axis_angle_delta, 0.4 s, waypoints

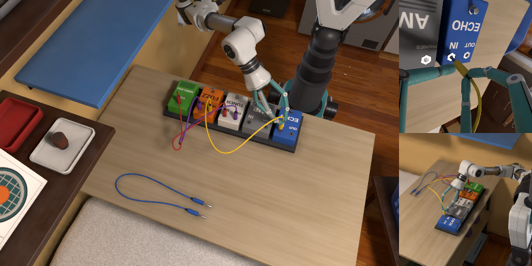R 520 -80 903, 21 63 -74, 23 71 67, 17, tips 0 -25 200, 9 7 201, -7 5 201. Base. Camera 1208 -74 1842, -49 -21 -84, -37 93 -2

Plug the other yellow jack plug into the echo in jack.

position: -0.5 -0.3 -2.5; gripper: 0.6; index: -1.0 -0.2 -0.3; middle: 1.0 -0.1 -0.3
base: 0.0 0.0 0.0
